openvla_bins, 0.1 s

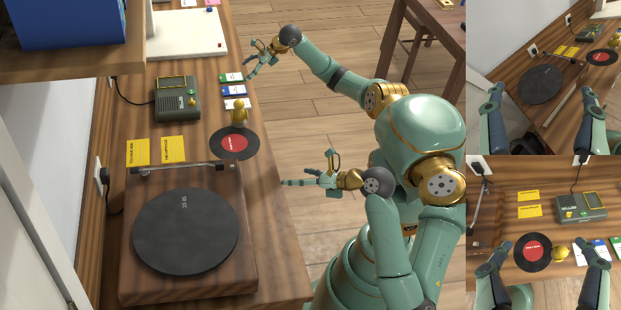R 39 -259 1379, -73 49 47, -5 -73 69, 72, tips 0 -42 96, 0 41 97. L 137 46 958, -80 -6 60, 60 -22 77, 83, tips 0 50 96, 0 -49 97. Camera 1053, 0 -71 -71

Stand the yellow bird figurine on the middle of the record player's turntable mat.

130 132 136 126 140 136 221 128 128 128 128 128 128 128 128 128 128 128 128 255 128 128 128 128 128 128
